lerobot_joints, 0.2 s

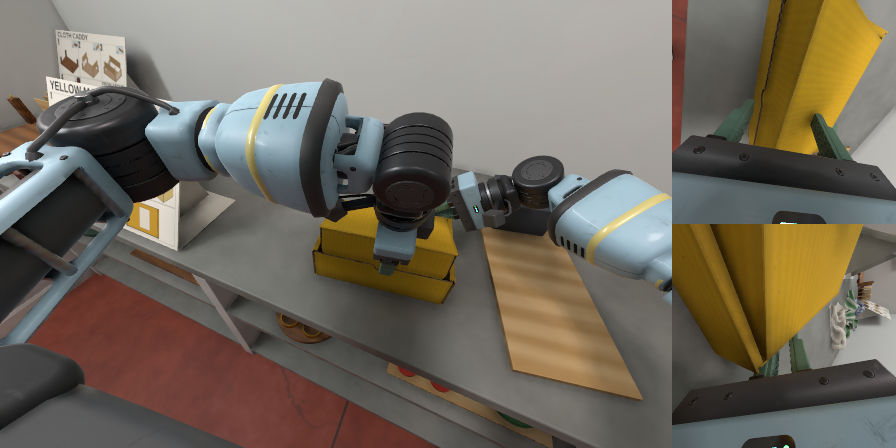R joints 112 23 -85 54 134 -62 14, 665 -47 837, -1 82 -58, -1 58 82, 15. L joints 129 16 -90 104 77 -90 0, 515 12 891, 33 1 -94, 94 4 33, 77. Torso joints 317. Base. Camera 221 22 1220, 68 19 -71, 27 -96 0
{"right_j1.pos": 111.7, "right_j2.pos": 22.5, "right_j3.pos": -84.7, "right_j4.pos": 54.4, "right_j5.pos": 133.6, "right_j6.pos": -62.0, "right_j7.pos": 14.0, "right_grip.pos": 13, "left_j1.pos": 128.8, "left_j2.pos": 16.1, "left_j3.pos": -90.0, "left_j4.pos": 104.1, "left_j5.pos": 76.5, "left_j6.pos": -90.2, "left_j7.pos": 0.2, "left_grip.pos": 70, "t1.pos": 317.0, "forward.pos": 0.0, "left.pos": 0.0, "turn_left.pos": 0.0}

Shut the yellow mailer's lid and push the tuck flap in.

{"right_j1.pos": 111.7, "right_j2.pos": 22.6, "right_j3.pos": -84.7, "right_j4.pos": 54.5, "right_j5.pos": 133.6, "right_j6.pos": -61.8, "right_j7.pos": 14.1, "right_grip.pos": 13, "left_j1.pos": 128.3, "left_j2.pos": 15.9, "left_j3.pos": -89.5, "left_j4.pos": 101.8, "left_j5.pos": 82.4, "left_j6.pos": -90.4, "left_j7.pos": -1.9, "left_grip.pos": 79, "t1.pos": 317.2, "forward.pos": 0.0, "left.pos": 0.0, "turn_left.pos": 0.0}
